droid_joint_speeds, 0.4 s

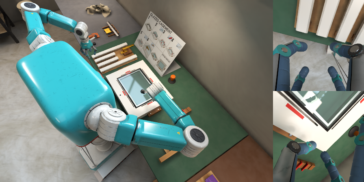R joints 54 65 -69 132 -133 74 -86, 406 -227 111, 41 9 -91, 90 -22 39, 16, tips 0 -14 123, 92 0 112, 0 15 123, -96 0 109. L joints 32 92 -52 133 -102 71 11, 293 388 105, 1 -1 -100, 75 -66 1, 58, tips 0 36 123, 35 0 123, 0 -36 123, -35 0 123. Torso joints 535. Base. Camera -37 -491 967, 36 39 -85, 74 -67 1

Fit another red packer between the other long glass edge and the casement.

[0.00, 0.32, 0.02, -0.60, 0.62, -0.45, -0.83, 0.88, 0.000, 0.000, 0.000, 0.000, 0.000, 0.000, 0.000, 0.000, 0.000, 0.000, 0.000, 0.000, 0.00, 0.00, 0.00, 0.00, 0.00, 0.00, 0.00, 0.54, 0.000, 0.000, 0.000, 0.000, 0.000, 0.000, 0.000, 0.000, 0.000, 0.000, 0.000, 0.000, 0.000, 0.000, 0.000, 0.000]
